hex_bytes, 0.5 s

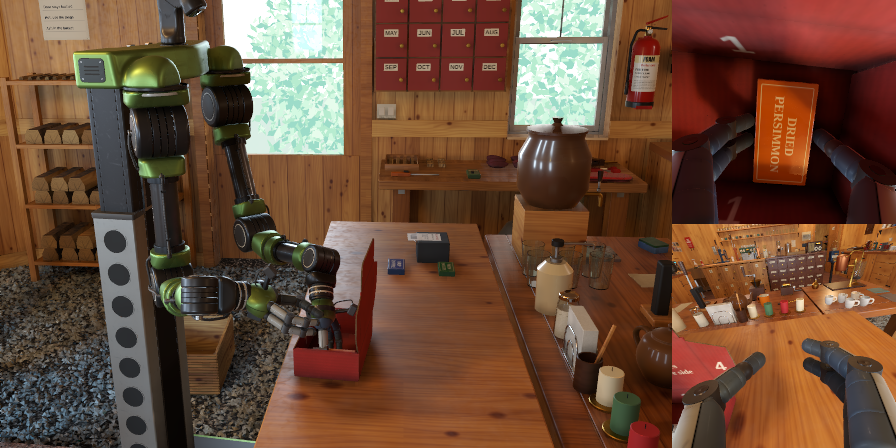R -53 599 1250, 93 31 -17, -18 1 -98, 40, tips 0 -29 145, 12 28 147, -12 28 146. L -19 808 1482, 17 99 -3, -18 0 -98, 64, tips 0 41 145, 12 -40 147, -12 -41 146. Base. Camera 1650, 0 30 95, 100 1 0

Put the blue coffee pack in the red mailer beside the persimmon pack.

800800800800800800AEA80080080080080080080080080086E75A35580980E7BD6D080084F7FF8007C07FF8007E1804800800800
